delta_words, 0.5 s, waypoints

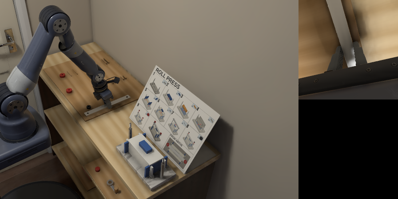R -164 1096 1283, 21 97 15, 59 0 -80, 26. Base. Camera 1122, 3 63 77, 100 -4 0

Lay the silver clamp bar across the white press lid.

R up 62 near 20 cw 7 close 26 B500500500
